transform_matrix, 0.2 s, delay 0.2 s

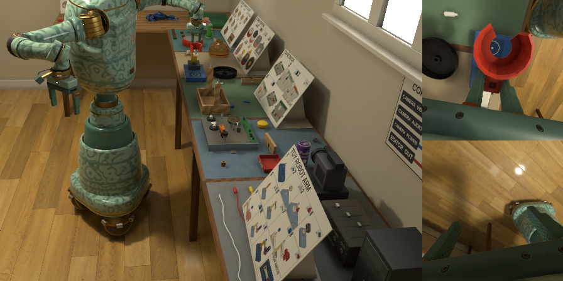R 127 -638 248, 1 1 -100, -94 35 0, 110. L 390 391 212, -2 5 -100, -96 -28 1, 25. Base. Camera 913 -1995 982, -14 86 -50, 98 20 6
right matrix: -0.347 -0.938 0.005 0.127 -0.938 0.347 0.006 -0.638 -0.008 -0.003 -1.000 0.248; gripper: 0.110
left matrix: 0.275 -0.961 -0.022 0.390 -0.960 -0.276 0.054 0.391 -0.058 0.006 -0.998 0.212; gripper: 0.025
base: 0.000 0.000 0.000

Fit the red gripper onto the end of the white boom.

left matrix: 0.294 -0.956 -0.021 0.392 -0.955 -0.295 0.046 0.393 -0.050 0.006 -0.999 0.194; gripper: 0.015
